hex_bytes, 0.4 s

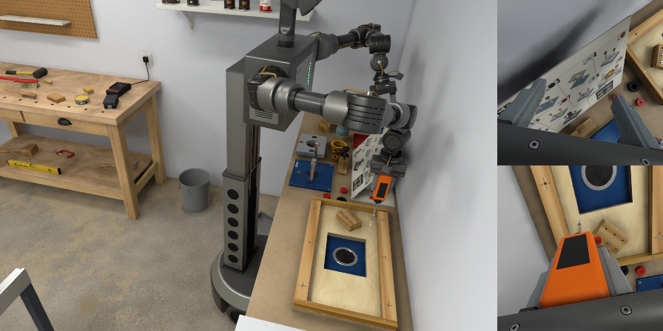R 489 786 1024, 0 100 2, -97 0 25, 42. L 624 694 1463, 23 87 -44, -89 0 -46, 80. Base. Camera 1064, 1 56 83, 100 -2 0

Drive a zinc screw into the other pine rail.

B955AA8F38097F4800B6280080080080080080046F800800800
